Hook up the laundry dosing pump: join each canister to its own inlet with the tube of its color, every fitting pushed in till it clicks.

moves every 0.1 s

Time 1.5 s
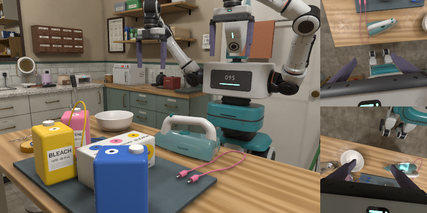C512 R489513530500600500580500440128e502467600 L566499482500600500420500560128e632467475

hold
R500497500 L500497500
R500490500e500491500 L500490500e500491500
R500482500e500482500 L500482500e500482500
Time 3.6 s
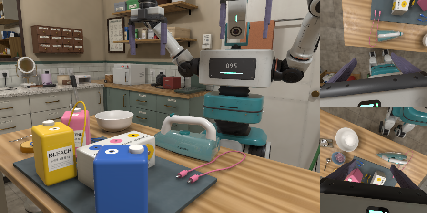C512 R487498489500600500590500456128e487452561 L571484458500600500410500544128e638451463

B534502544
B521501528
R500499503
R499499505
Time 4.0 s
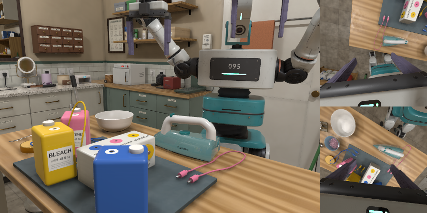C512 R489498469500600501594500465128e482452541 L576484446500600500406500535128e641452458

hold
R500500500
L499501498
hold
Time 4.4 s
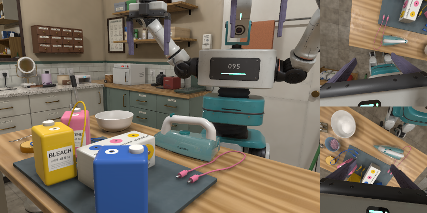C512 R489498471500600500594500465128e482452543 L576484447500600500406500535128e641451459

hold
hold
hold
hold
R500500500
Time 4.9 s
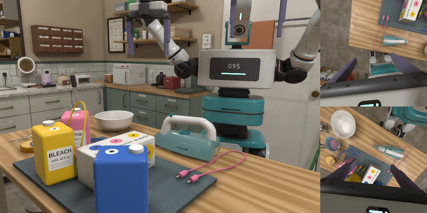C512 R489498471500600500594500465128e482452542 L575484447500600500406500535128e641451459

R500500500499502499500
R500500499498504498500
R501500498498505498500
R501501497497506497500
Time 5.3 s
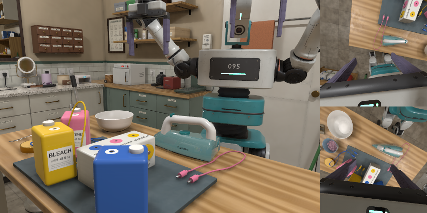C512 R489498470503600497591496459128e481453543 L575484447500600500406500535128e641451459

R501501496497507496500
R501500496496509495500
R502500495495511494500
R502500495495513493500e498502509
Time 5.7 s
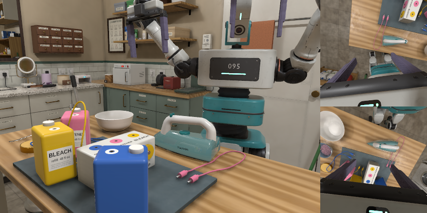C512 R490498468510599490583486447128e480454546 L575484447500600500406500535128e641451458

R502499494495514492500e498502510
R502498493495515490500e495504511
R502498492494517489500e494505511
R502496491494518488500e494506512
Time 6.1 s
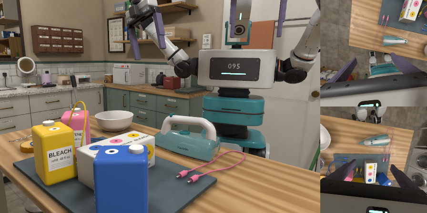C512 R490498465521595478564470430128e478455551 L575484447500600500406500535128e641451459

R502495491495519486500e494507513
R502494490495521484500
R501492489495522482500
R500490488495523481500
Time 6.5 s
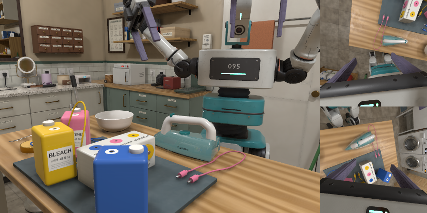C512 R491494460535586462529452417128e475459556 L575484447500600500406500535128e641451459

R499489488496523479500
R499486487496524476500e493511515
R497485487497525473500e494512516
R495483487498524471500
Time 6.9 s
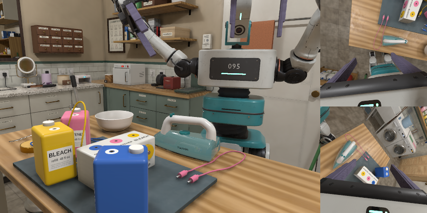C512 R491489455546571446484447417128e472464563 L575484447500600500406500535128e641452458

R492481487498524469500
R489479487499524466500
R487478488501523463500
R484478489502522461500
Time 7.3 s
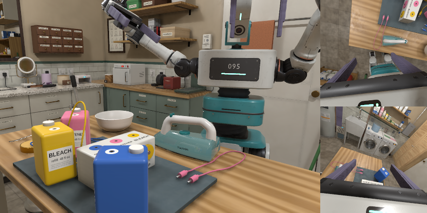C512 R485479449553541426428475435128e468471569 L575484447500600500406500535128e641452459

R480479489502521458500
R476479490502520455500
R472481491503518453500
R470484492504516451500
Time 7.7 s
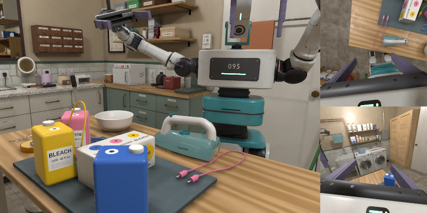C512 R474470445547510412416536460128e464480573 L575484447500600500406500535128e641452459

R467487492504514449500e491526507
R465490492503512447500e490529505
R463495492503510445500e492527504
R463500493503508443500e493525501
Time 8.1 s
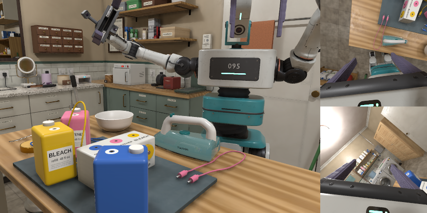C512 R458467441528485405466591475128e461491576 L575484447500600500406500535128e641451458

R462504492503507441500e494525501
R463508492503506440500e495522500
R464513492502505440500e495521497
R466517493501505439500e496518497
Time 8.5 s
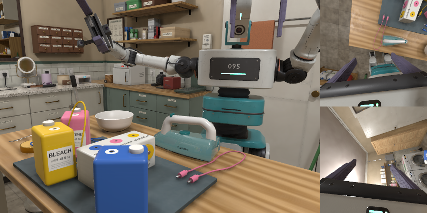C512 R444470438504476403541589480128e458501575 L575484447500600500406500535128e641451458

R468522494502506438500e497513497
R472527497502507437500e498509498
R477532501502509438500e499506499
R483536506503511441500
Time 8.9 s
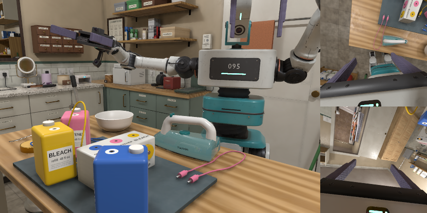C512 R431484437473494404596508472128e457506574 L575484447500600500406500535128e641452459

R490542511506512445500
R496546517510513452500
R500551523515513462500e501497502
R501556529522509475500e500502502
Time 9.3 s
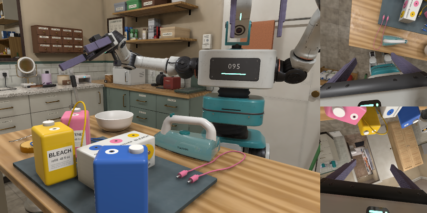C512 R430505445463533413575456451128e457506575 L576484447500600500406500535128e641452459

R499554529526501491500e498508498
R496543522525492504500e496512495
R494533514522486511500
R494526508519482514500
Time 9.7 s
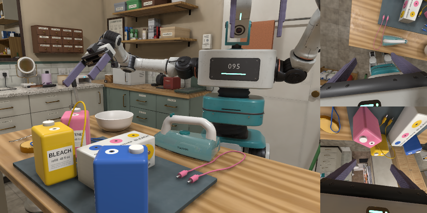C512 R428522453470559425584480450128e457509573 L575484447500600500406500535128e641452459

R496523506517481514500
R498520504515480514500e497509491
R499518502514479514500e497504491 Le501499499
R501517501513478514500
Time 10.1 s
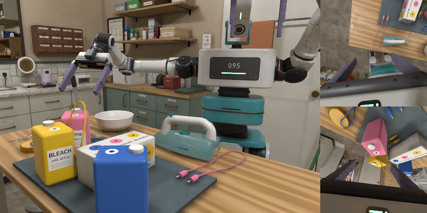C512 R427531455478569431597507476128e455512570 L575484447500600500406500535128e641451458

R503515501513475515500
R505515501512475513500e497503489 Le500501500
R505513500511476512500e497501490
R506509500509476513500e497500490
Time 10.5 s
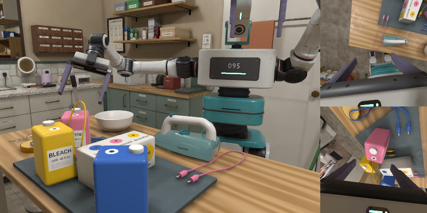C512 R429537455489577437594528517128e454514564 L575484447500600500406500535128e641451458

R507509500509475512500e498499490 Le500500500
R506507500508475512500e497499490
R507505500507475511500e498497490 Le500502500
R507505501506475510500e497497491
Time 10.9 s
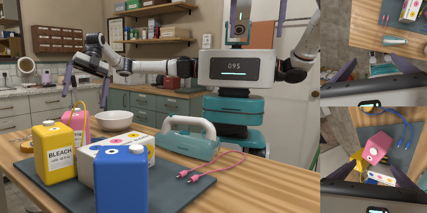C512 R432540455497583444574539554128e453513560 L575484447500600500406500535128e641452458

R507503501505475510500e499496491 Le500501500
R506502501505475510500e500496491
R506500501504476510500e499494491 Le500500500
R506500501504477509500e500495492
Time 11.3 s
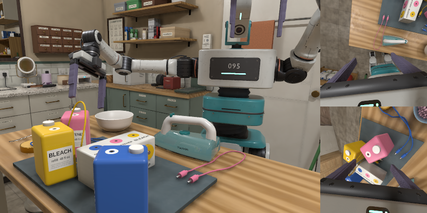C512 R435540455505586450542544579128e453511556 L575484447500600500406500535128e641452458

R505499502503478508500e500494492
R505498502503478508500e500493492
R504497503502479508500e500493494
R504497503502480507500e500492493
